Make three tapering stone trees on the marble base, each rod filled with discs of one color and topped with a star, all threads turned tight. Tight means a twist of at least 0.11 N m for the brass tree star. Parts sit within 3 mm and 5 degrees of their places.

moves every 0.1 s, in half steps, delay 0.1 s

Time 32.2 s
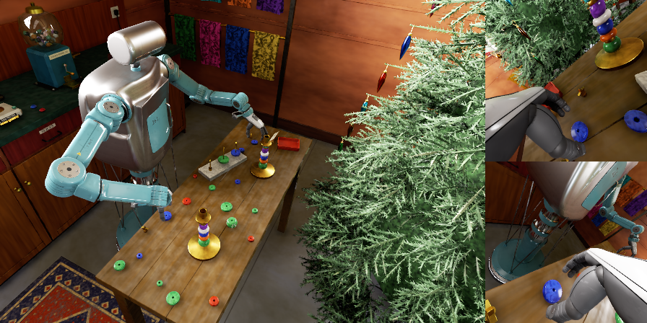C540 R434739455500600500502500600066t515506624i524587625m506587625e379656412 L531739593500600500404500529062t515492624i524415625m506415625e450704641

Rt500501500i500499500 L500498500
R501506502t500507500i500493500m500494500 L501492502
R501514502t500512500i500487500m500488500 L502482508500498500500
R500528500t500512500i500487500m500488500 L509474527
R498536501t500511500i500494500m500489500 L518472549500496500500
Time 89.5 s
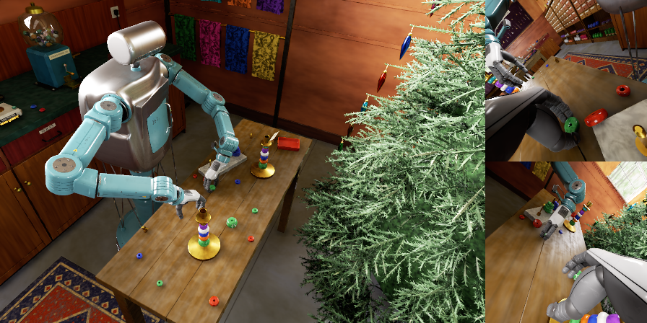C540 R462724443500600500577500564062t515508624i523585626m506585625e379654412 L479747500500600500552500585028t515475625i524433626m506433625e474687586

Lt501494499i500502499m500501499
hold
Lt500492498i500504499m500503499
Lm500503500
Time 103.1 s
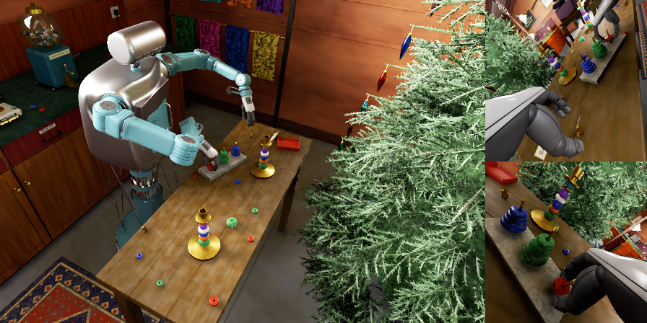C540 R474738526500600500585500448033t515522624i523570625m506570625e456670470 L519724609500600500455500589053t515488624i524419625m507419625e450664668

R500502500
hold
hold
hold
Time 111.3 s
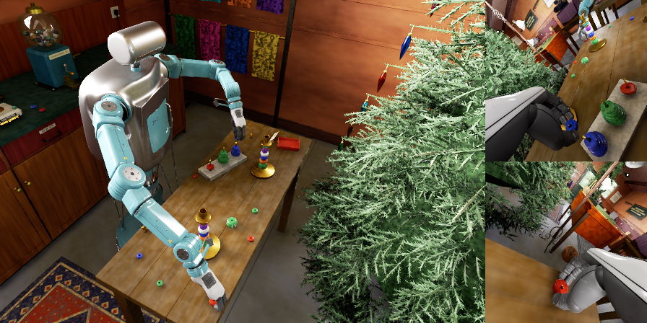C540 R491747368500600500569500428025t515526625i524566625m506566626e419669422 L505711556500600500452500588019t515471624i524438625m507437625e472667646

L500504509
L502504504
hold
L500502500
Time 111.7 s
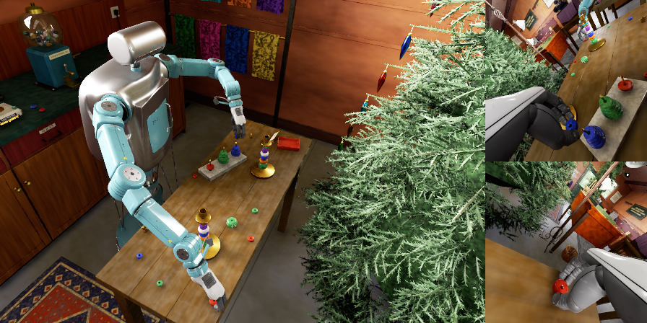C540 R491747368500600500569500428025t515526625i524566625m506566626e419668422 L505712557500600500452500588018t516471624i524437625m506437625e471667647

Lt499497500
hold
hold
Lt500496499m500502499
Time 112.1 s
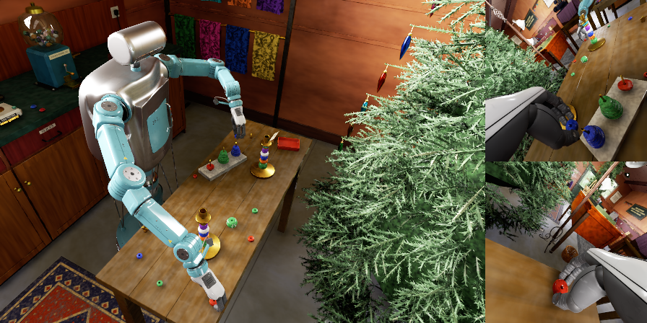C540 R491747368500600500569500428025t515526625i524566625m506566626e419668422 L505712557500600500452500588019t515472625i524438625m506438625e471667647

R502500499 Lt500494499i500503500m500503499
R500490500 L498510496
R500472500 L496522496
R501442502 L496528497t500494498
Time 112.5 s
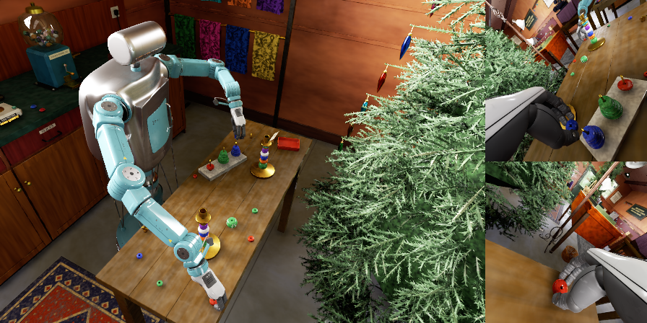C540 R491743368500600500569500428025t515526625i524566625m506566626e417667420 L505715556500600500452500588018t515472625i524438625m506438625e471668646

R504416504500498500500 L497528499t500495498i499502499
R504404509500496500500 L500520500
R506408513500496500500 L500514500t500495499
R505430511500496500500 L500512500
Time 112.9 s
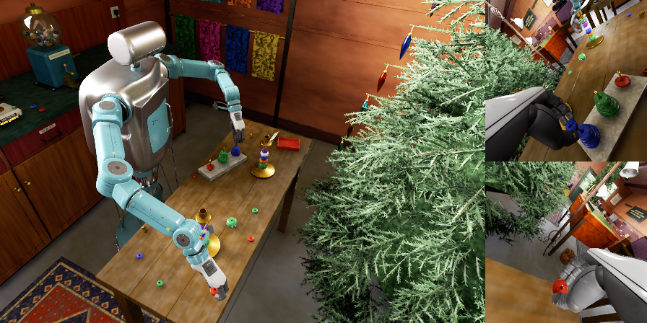C540 R492726370500600500571499429025t515526625i524566625m506566626e411657416 L505719556500600500452500588018t515472624i524438625m506438625e471670646

R504456507 L500516500t500494499
R502480504 L502522499
L500526500
L500526500
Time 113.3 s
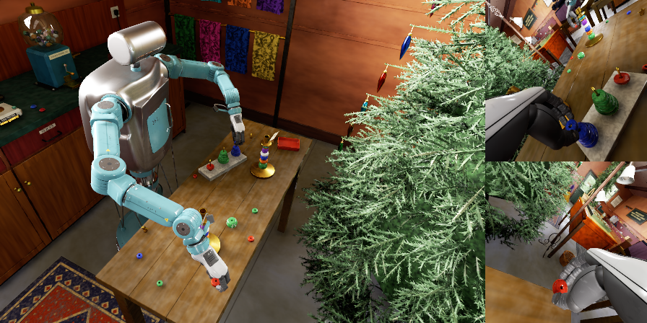C540 R492720371500600500571499430025t515526625i524566625m506566626e409655415 L505723556500600500452500588018t515472624i524438625m506438625e470672646

L500522500
L500516500
L500508500
L500504500
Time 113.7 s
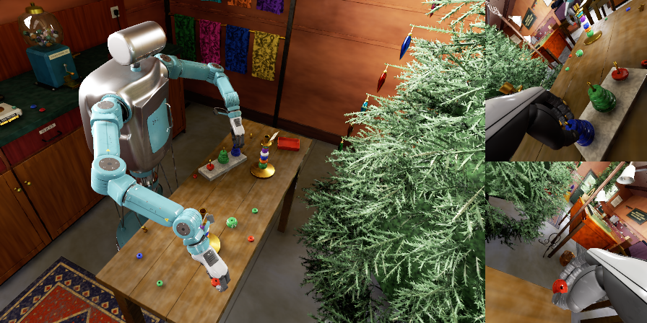C540 R492720371500600500571500430025t515526625i524566625m506566626e409655416 L505726556500600500452500588018t515472624i524438625m506438625e470674646

hold
hold
R506494508500496500500e503490501 L500500500t500496499m500502499
R513490522500490500500 L500498500t500499500i500501500m500501500
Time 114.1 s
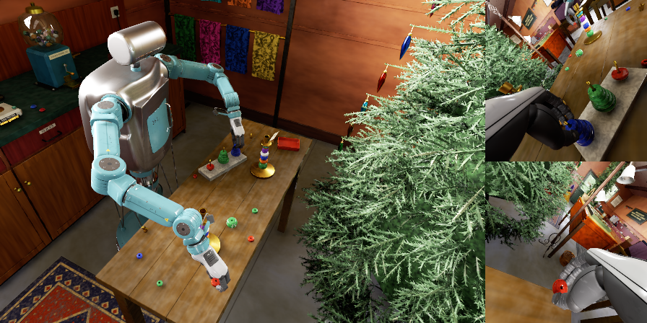C540 R493719372500600500573499431025t515526625i524566625m506566626e409654416 L505726556500600500452500588018t515472624i524438625m506438625e470674646

R527490549500480500500 Lt500501500i500499500m500499500
R538496573501472502500 Lt500501500i500498500
R552496597500462500500 L500498500t500502500i500498500m500498500
R560498613500456500500 L500494500t500502500i500497500m500497500
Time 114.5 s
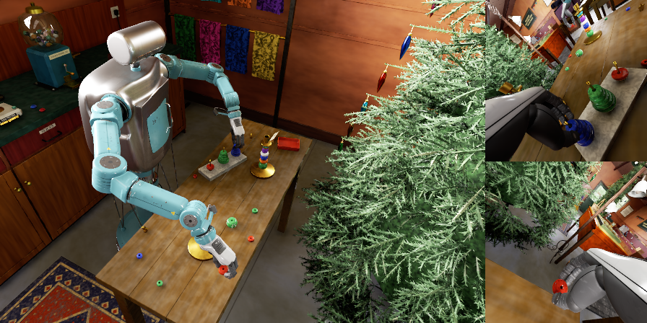C540 R502718389500600499587500450025t515526625i524566625m506566626e411654416 L505726556500600500452500588022t515474625i524436625m506436625e470674646

R559498620500452500500e530496512 L500484500t500505500i500494500m500493500
R552498624500450500500 L502472504t500510500i500488500m500488500
R539496628502448499500 L509456518t500511500i500487500m500487500
R524498631503446501500 L517448539i500490500
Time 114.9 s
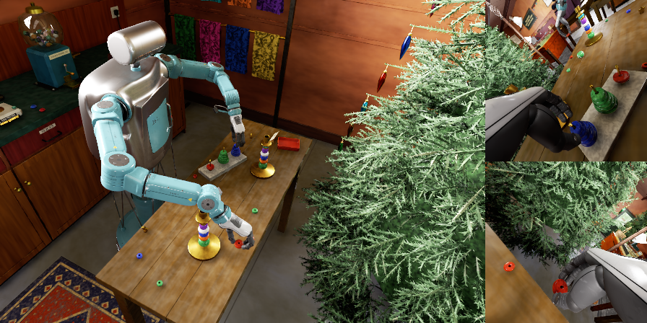C540 R512718415500600500599500485025t515526625i524566625m506566626e417654418 L506719559500600500452500588044t515483625i524424625m506423625e470671647

R507496632500444500500 L526470576
R492498633500442500500e505496502 L530502610500502500500e452472566
R477496634502442499500e500494500 L512520628
R466496630503444501500e500498500 L488522629500502500500
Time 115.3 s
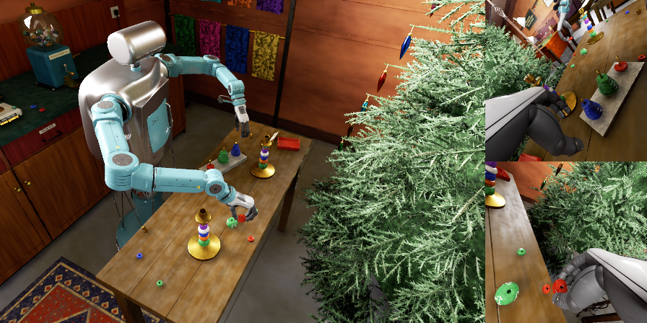C540 R510717443501600500596500526025t515526625i524566625m506566626e418653419 L510719582500600500453500588050t515486625i524421625m506421625e460665660

R455498625501444502500 L466522626500504500500
R450498625501444502500 L460520622
R448498624501446502500 L461518611
R448498624500446500500e518500509 L467516592501502502500
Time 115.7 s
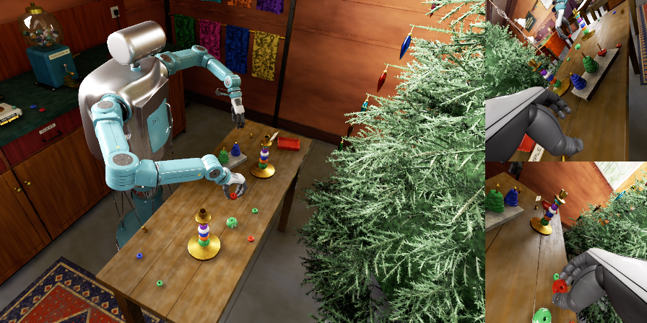C540 R501716467500600499581500558025t515526625i524566625m506566626e419654420 L503723604501600500454501589050t515486625i524421625m506421625e442658673

R448498624503446501500e530498516 L476512565
R448498624503444501500 L486508540
R448498624501444502500 L494504519
R448498624500446500500
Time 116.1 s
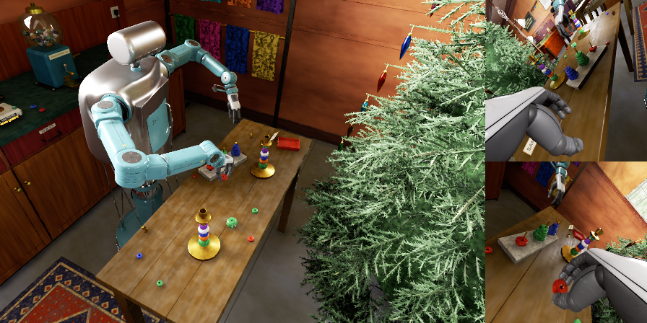C540 R488716496500600500547500588025t515526625i524566625m506566626e427655424 L499724614500600500455500589050t515486625i524421625m506421625e436655676

R448498624500446500500e560504544
R448498621501446502500e564502553
R456496609501452502500
R462498590501460502500
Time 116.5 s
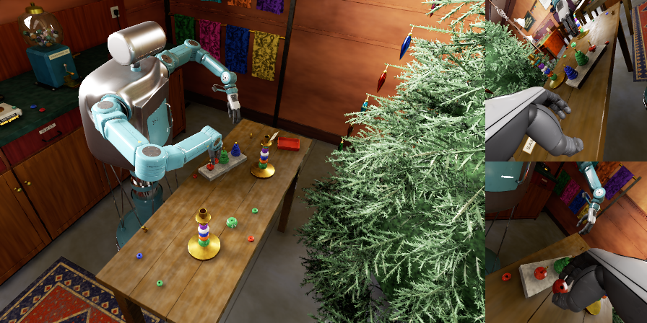C540 R479716518500600499516501599025t515526625i524566625m506566626e440655435 L499724614500600500455500589050t515486625i524421625m506421625e436655676

R476504559502474499500
R487512529502488499500
R495510509500496500500
R499506503
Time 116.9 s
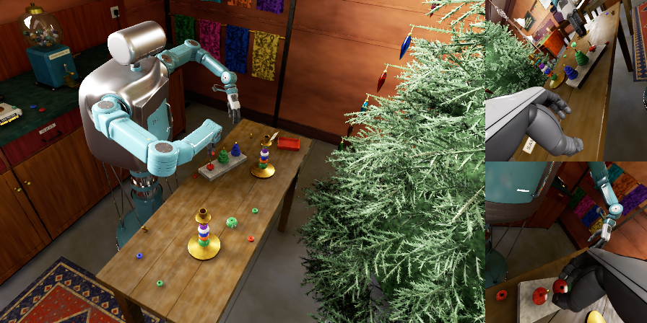C540 R475717526500600500503500600025t515526625i524566625m506566626e444657440 L499724613500600500455500589050t515486625i524421625m506421625e436655676

R501502502500498500500
hold
R500500500
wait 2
R498512501
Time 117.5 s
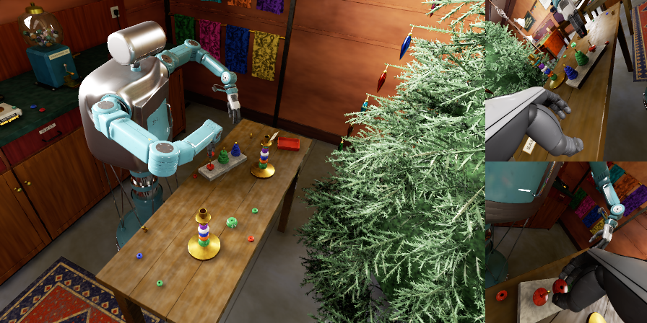C540 R475717527500600500502500600025t515526625i524566625m506566626e444658440 L499724613500600500455500589050t515486625i524421625m506421625e436655676

R496524500
R496530500
R498528501
R500520500
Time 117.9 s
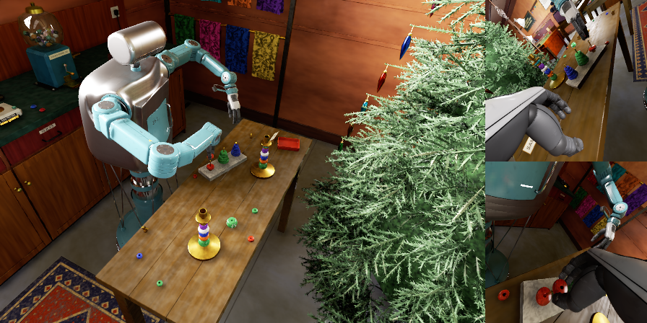C540 R474723527500600500502500600025t515526625i524566625m506566626e444661441 L499724613500600500455500589050t515486625i524421625m506421625e436655676

R500512500
R500512500
R500516500
R500518500e501502502
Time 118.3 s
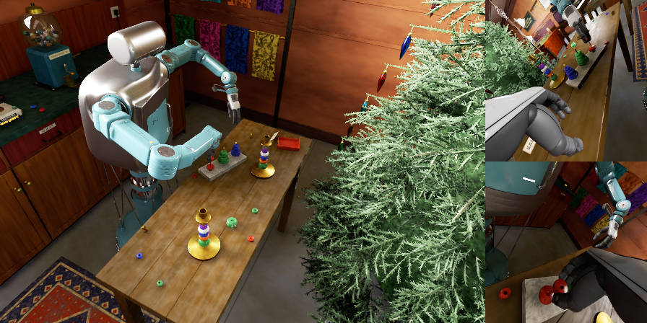C540 R474726527500600500502500600025t516526625i524566625m506566626e444663441 L499724613500600500455500589050t515486625i524421625m506421625e436655676

R500520500
R500528500
R500538500
R500534500
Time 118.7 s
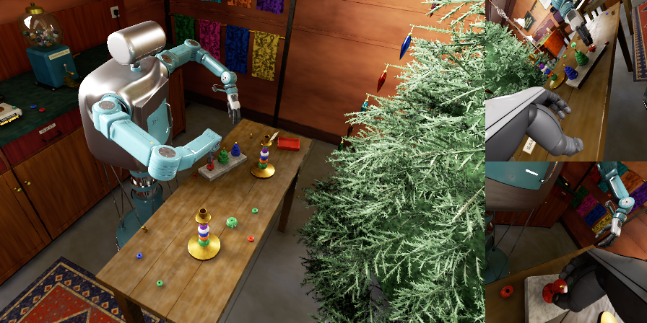C540 R474731527500600500502500600025t516526625i524566625m506566626e444665442 L499724614500600500455500589050t515486625i524421625m506421625e436655676

R500520500
R500510500
hold
R500502500
